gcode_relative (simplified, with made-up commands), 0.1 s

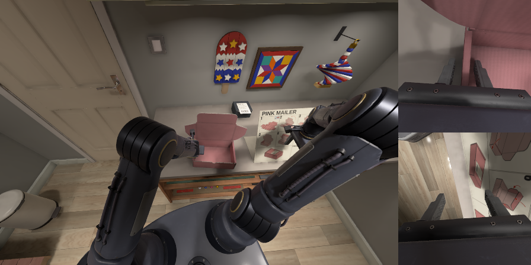R 243 -568 140, 0 1 -100, 95 -32 -1, 75. L 460 -133 26, 48 -19 -86, -37 -93 0, 35. Base. Head -18 50. Camera 45 -27 700, 61 -20 -77, -31 -95 0

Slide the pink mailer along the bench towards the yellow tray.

T1 G91 G1 X-0.1 Y0.3 Z0.2
T2 G91 G1 X-6.6 Y3.3 Z17.7 A0.2 B0.7 C0.0 S34.9
